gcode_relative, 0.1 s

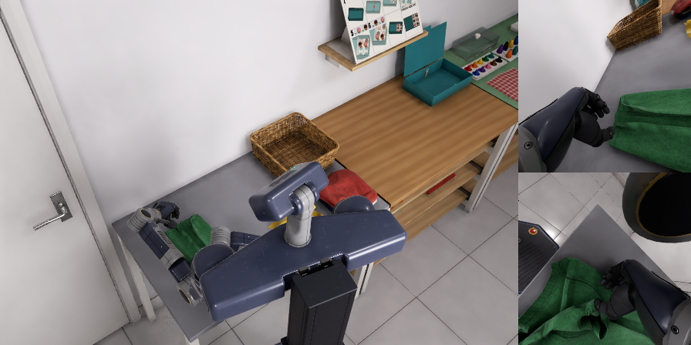R 318 152 844, 19 -38 -91, -14 90 -41, 28, tips 15 25 125, 21 68 125, 4 68 126, -12 69 122, -27 71 109. L 596 234 888, 10 -19 -98, -76 61 -20, 27, tips 15 -26 124, 21 -68 125, 4 -68 125, -12 -68 122, -28 -69 109. Base. Camera -603 373 2389, 63 -26 -73, -39 -92 0

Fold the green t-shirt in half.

T1 G91 G1 X-0.2 Y1.1 Z0.2 A0.0 B0.0 C0.0 S28.3
T2 G91 G1 X-2.8 Y8.8 Z0.9 A0.7 B0.6 C2.3 S27.0
